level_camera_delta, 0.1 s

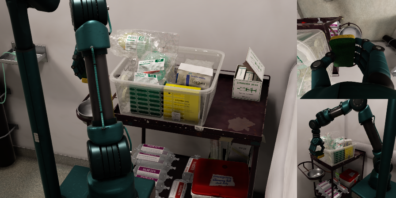R -261 806 1554, 2 100 6, -95 0 30, 44, tips 0 -35 145, 35 27 147, 12 27 147, -12 27 147, -35 27 147. Camera 1822, -1 52 85, 100 2 0

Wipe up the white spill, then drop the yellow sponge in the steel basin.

R494541536499499501485t500507500i500498499m500497499r500497500l500497499
